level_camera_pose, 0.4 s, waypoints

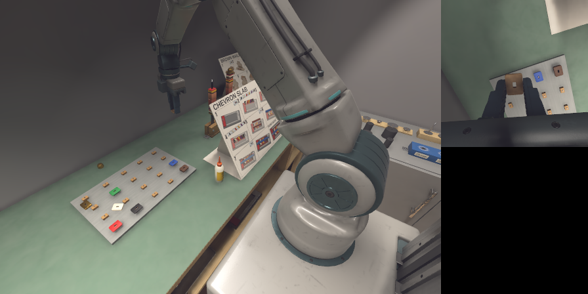R -166 352 673, 0 100 0, 64 0 -76, 22. Base. Camera 562, 1 62 78, 100 -1 0
R458588418500600500564500424022 B500500500

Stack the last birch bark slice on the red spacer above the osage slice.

R482571443500600500577500436013
